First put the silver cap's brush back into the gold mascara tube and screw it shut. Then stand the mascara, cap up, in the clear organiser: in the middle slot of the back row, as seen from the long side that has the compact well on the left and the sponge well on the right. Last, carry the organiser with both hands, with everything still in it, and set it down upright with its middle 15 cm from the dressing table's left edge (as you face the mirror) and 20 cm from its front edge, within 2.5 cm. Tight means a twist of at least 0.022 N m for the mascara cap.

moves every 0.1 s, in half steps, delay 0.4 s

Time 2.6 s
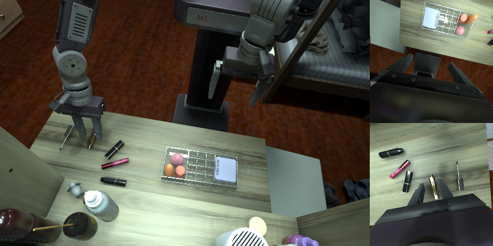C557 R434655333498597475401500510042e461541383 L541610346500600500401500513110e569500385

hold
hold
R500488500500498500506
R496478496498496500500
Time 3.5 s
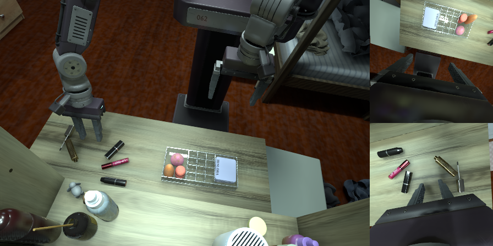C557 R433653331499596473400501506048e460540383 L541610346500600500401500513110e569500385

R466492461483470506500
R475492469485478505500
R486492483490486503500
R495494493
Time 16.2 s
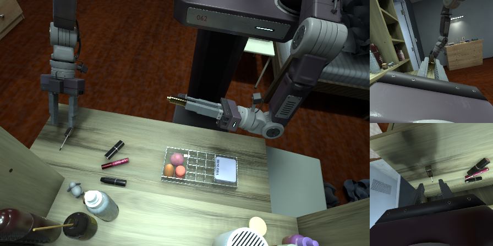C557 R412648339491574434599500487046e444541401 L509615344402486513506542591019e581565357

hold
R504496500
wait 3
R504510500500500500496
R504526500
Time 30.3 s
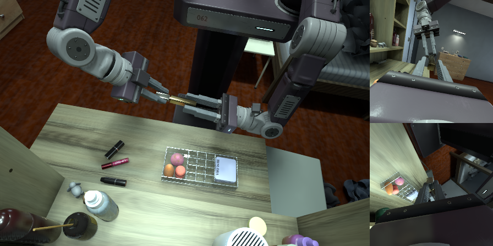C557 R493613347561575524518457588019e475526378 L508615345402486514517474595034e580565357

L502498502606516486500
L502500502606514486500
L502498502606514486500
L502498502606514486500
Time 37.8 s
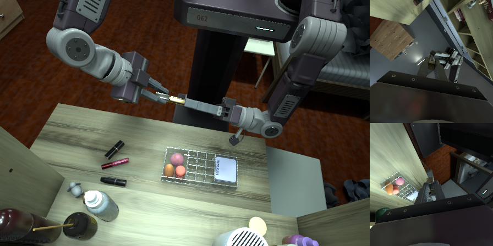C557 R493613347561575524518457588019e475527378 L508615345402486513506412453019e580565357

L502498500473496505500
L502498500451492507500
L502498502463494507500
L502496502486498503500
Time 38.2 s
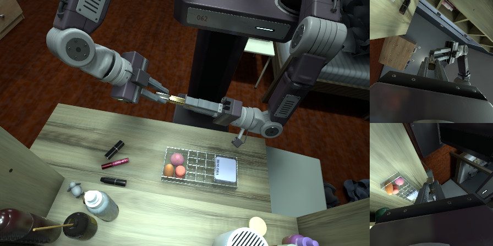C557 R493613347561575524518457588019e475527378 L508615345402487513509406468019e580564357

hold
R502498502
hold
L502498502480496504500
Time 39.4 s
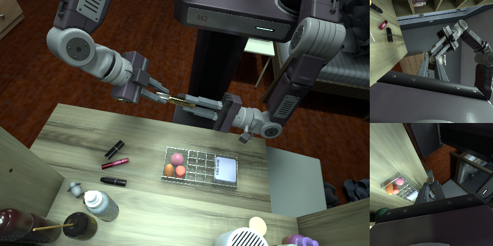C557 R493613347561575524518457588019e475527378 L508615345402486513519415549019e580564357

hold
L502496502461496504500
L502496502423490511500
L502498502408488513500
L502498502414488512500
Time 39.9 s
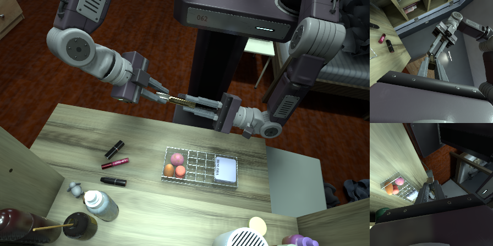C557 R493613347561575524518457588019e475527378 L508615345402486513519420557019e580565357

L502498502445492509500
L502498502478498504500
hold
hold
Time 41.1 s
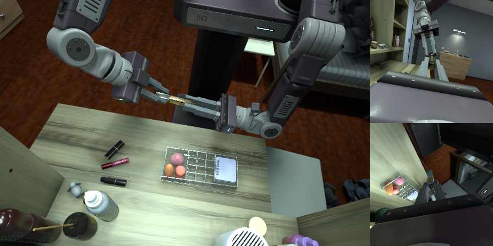C557 R493613347561575524518457588019e475527378 L508615345402486513513504599019e580565357

hold
hold
L502498502508502499500
L502498502543506494500
L502498500581510490500
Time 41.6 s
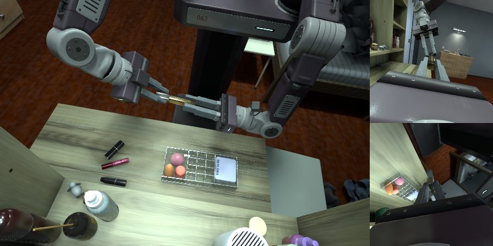C557 R493613347561575524518457588019e475527378 L508615345402486513513504599034e580565357

L502498502602514488500
L502498502604516486500
L500498502604516486500
L500498502606514486500
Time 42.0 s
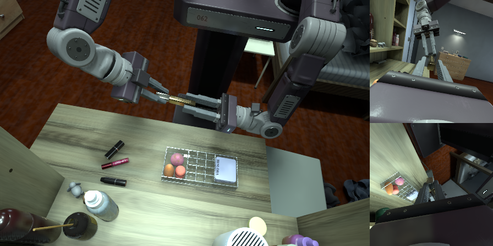C557 R493613347561575524518457588019e475527378 L508615345402486513516483597034e580565357

L502500502606514486500
L502498502606514486500
L502498502606514486500
L502498502606514486500
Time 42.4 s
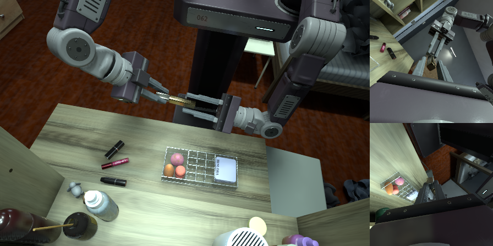C557 R493613347561575524518457588019e475527378 L508615345402486513519419556034e580565357

L502498500604516488500
L502498500604516488500
L502498502606514486500
L502498502606514486500
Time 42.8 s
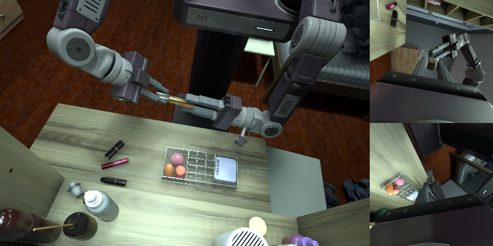C557 R493613347561575524518457588019e475527378 L508615345402486513511402481034e580564357

L502498502606514486500
L502500502598514487500
L502498502563508492500
hold
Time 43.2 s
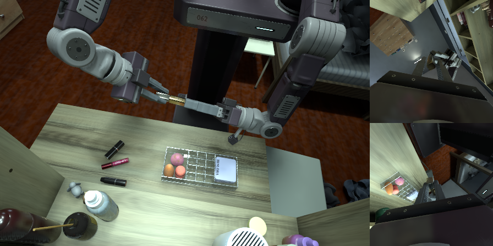C557 R493613347561575524518457588019e475527378 L508615345402486513497443418034e580564357

hold
hold
L500498502500500500497
hold
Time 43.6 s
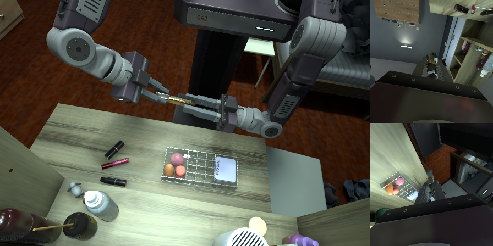C557 R493613347561575524518457588019e475527378 L508615345402486513488496401034e580564357

hold
hold
L502500502498500500497
hold
L502498502500500500497
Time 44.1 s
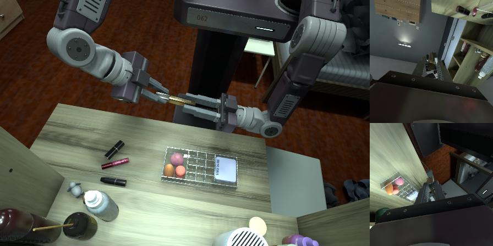C557 R493613347561575524518457588019e475527378 L507615345402486513488497401031e580564357

hold
L502498502500500500497
hold
L502498500500500500497
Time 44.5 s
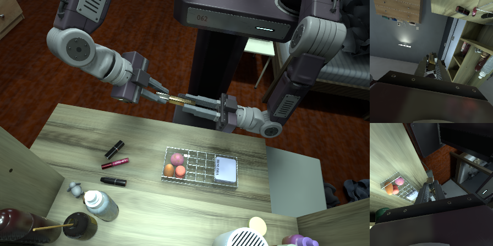C557 R493613347561575524518457588019e475527378 L508615345402487513488496401025e580564357

hold
L502498502500500500497
hold
hold
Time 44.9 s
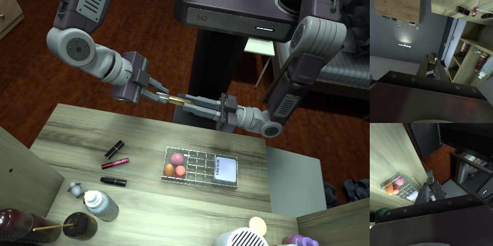C557 R493613347561575524518457588019e475527378 L508615345402487513488496401020e580564357

hold
L502498500461494506500
L502498500423490511500
L502498502406488513500
L502498502412488512500
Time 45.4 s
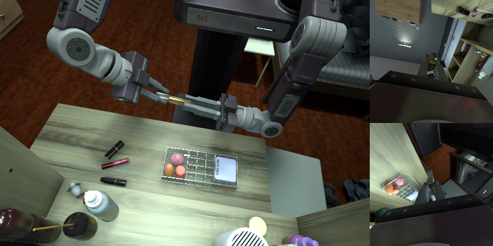C557 R493613347561575524518457588019e475527378 L508615345402487513488494401019e580564357

L502498502445492509500
L502498500480496504500
hold
hold
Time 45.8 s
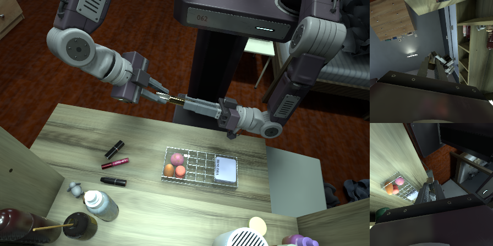C557 R493613347561575524518457588019e475527378 L508615345402486513498436423019e580564357

L502498502461494504500
L502498502425488511500
L502498500408486513500
L502498500412488512507
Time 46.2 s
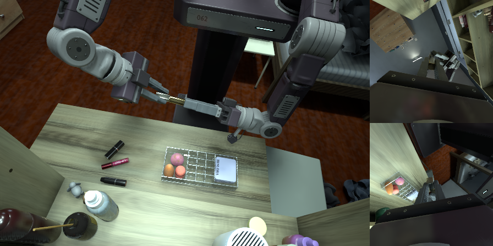C557 R493613347561575524518457589019e475527378 L508615345402486513500431427019e580565357

L502496502443492509507
L502496502478496504507
L502498502
hold
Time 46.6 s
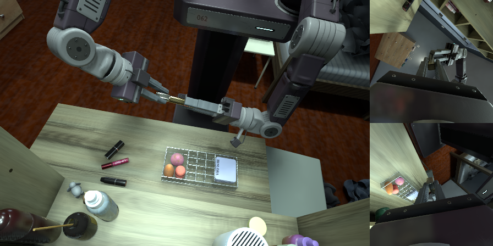C557 R493613347561575524518457589019e475526378 L508615345402487513511403480023e580565357

hold
hold
hold
L502498502500500502523
hold
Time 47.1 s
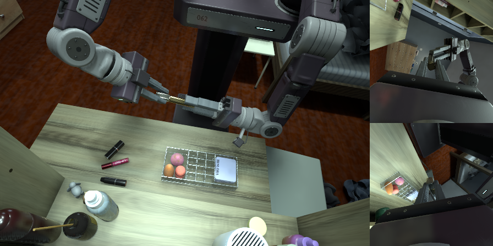C557 R493613347561575524518457589019e475527378 L508615345402486513511402484023e580564357

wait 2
L514500499504500498514
L536502497514502497500
L555504495520502498500
R498496502 L561506494522504498500
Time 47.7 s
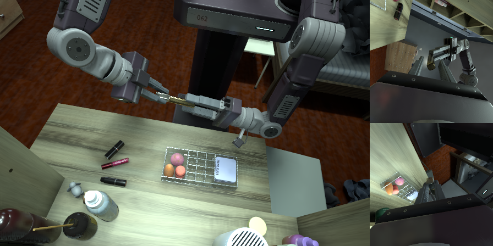C557 R493613347561575524518457588019e475527378 L508615345402486513512402484046e580565357

R494492501498498502500 L547504494498500502500
R490492501496496504500 L522502500455494506500
R492494497493492505500 L506500503423490511500
R495496493487486509500 L500498502411488512500
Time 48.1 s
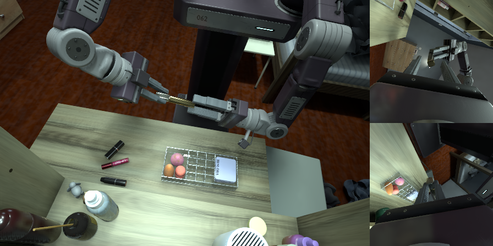C557 R493613347561575524518457588019e475527378 L515616344402486512510404474060e587566356

R501498490483480512500 L500498502410488512500
R509500487479476514500 L502498502411488512500
R513502485477472514500 L502498502411488512500
R514504483476470516500 L502498502411486512500
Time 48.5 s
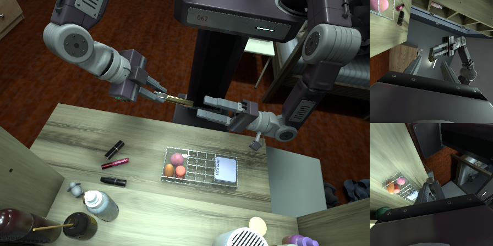C557 R491612346557579524514462592019e476524379 L520617343402486513517403518060e589567356

R512504483476472516500 L504500500429488507530
R512502483477472514500 L509504495462492498500
R514502483479470514500 L513508487485494487500
R514502483479470514500 L520512478492492477500
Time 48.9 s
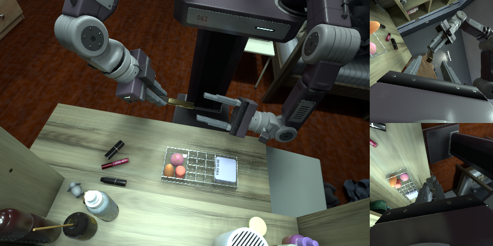C557 R493613343544588520498478598019e482519379 L520617343402486513519436574060e589566356

R514502483479470514500 L527516472491488471500
R512502483479468512500 L531520469491486467500
R512500483479468512500 L533522467489486465500
R512500483479468512500 L535522465489488465500
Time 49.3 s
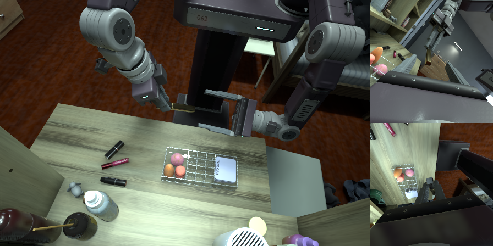C557 R495614339532594515481491598019e489513380 L522618341401493510512450586090e592561355

R514502481481468512500 L535520465489488463500
R514502481481468512500 L536520463489488463500
R514500481481468512500 L536522463489488463500
R514500483481468512500 L537522465489488463500
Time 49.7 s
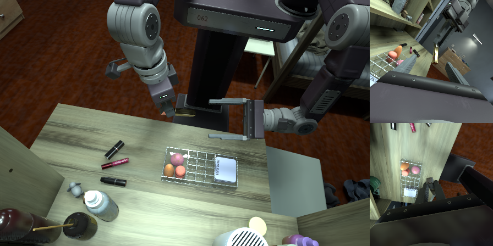C557 R497614335521598506459503591019e494509382 L528623334401517500492456589090e597549354

R514500481481468512500 L537522467490488461500
R514500481481466512500 L535526467490490461500
R514500481481466512500 L535530469490490461500
R516500481481468512500 L535534469490490461500
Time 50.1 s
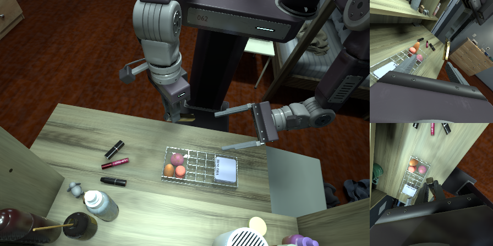C557 R500615330511599496438510578019e499507383 L536628326410542489474467591090e598538355

R516500479483468512500 L533534473491492463500
R516500481483466510500 L528530477493492467500
R516502479481468510500 L524526482493492471500
R518502478479470510500 L515518487496494480500
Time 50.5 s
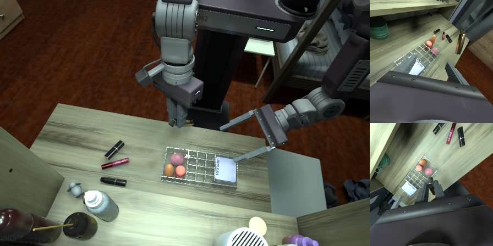C557 R503616326505599484420513559019e503505384 L544634319426563479460483590090e595531357

R523504474477474510500 L509508493497496488500
R527508468473478507500 L504502498
R532510463467482505500
R536512459466486503500
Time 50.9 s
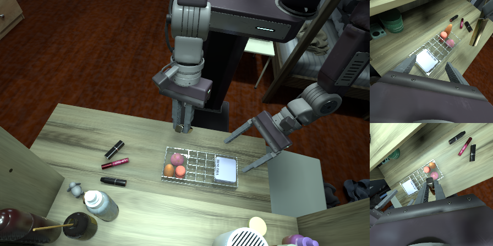C557 R507616321502596472408512536019e506505385 L550640314442577472453497588090e591529358

R538512459466486501500
R536510463468482503500
R531508469471478507500
R525506474475474512500
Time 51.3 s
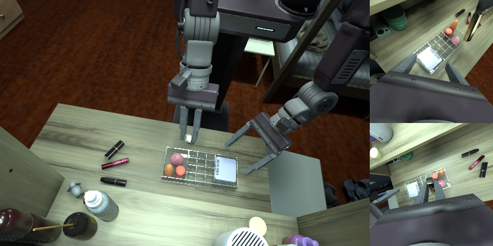C557 R513618314503588453403513518019e509507383 L551641313445579471452500588090e590529358

R520506478477474512500
R518510484479476512500
R515514487483480510500
R511518491489486509500
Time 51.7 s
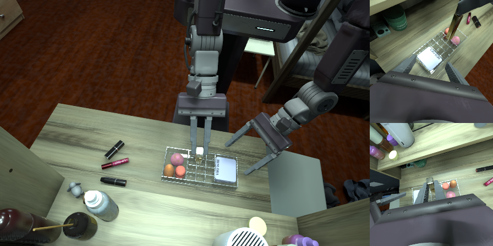C557 R520621306507577436401511502019e512513379 L550641313446579471452500588090e590529358

R507516495493492505500
R502514500496496502500
R500508502
R498504502
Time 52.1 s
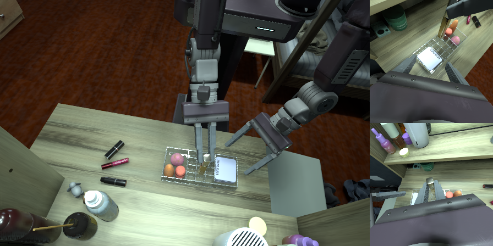C557 R524624302513568428401501484019e512519375 L550641313446579471452500588090e590529358

hold
hold
hold
hold
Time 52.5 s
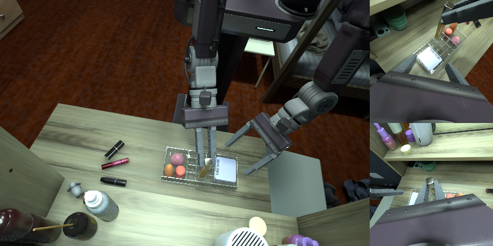C557 R524627302513567427402500482019e512521374 L550641313445578471452500588090e590529358

hold
R498498504
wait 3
R498500500
R498502500
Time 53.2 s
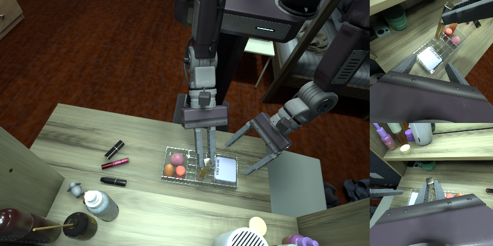C557 R523627302513567427402500482019e512521374 L550641313445578471452500588090e590529358

R500504502
R500504502
R500510502
R500518502
R500526502
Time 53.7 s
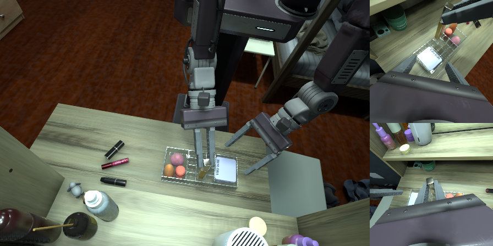C557 R523627301513567427402500482019e512522374 L550641313445578471452500588090e590529358

R500530502
R500528502
R500524504
R500516504
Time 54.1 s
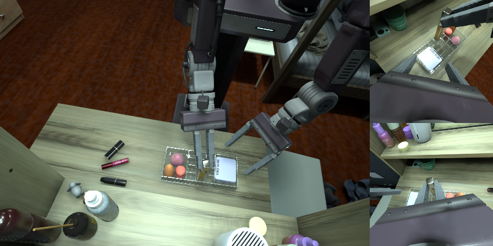C557 R523632301513567427402500482019e512526372 L550641313445578471452500588090e590529358

R500508502
R500504502
hold
hold
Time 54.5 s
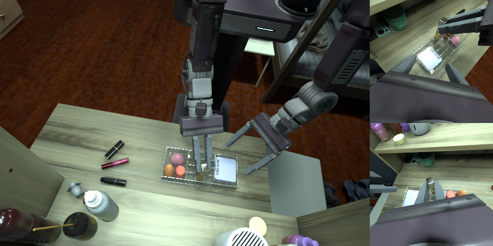C557 R523637301513567427402500482019e512530370 L550641313445579471452500588090e590529358

hold
R500498502500498500525 L500500502504496498500
R500496502 L502500504510492497500
R497490508 L501502506517484494500
R496482516 L501504508523478492500
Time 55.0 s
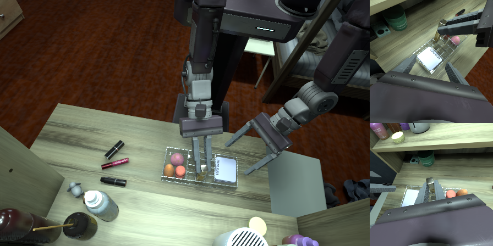C557 R523638301513567427402500482019e512531370 L550641313445578471452500588090e590529358

R492472523500502500500 L501504510523472490500
R483466531502504500470 L501502506521470488500
R464472537504508500500 L499502506519468488500
R448482537506512499500 L499502506515466485500
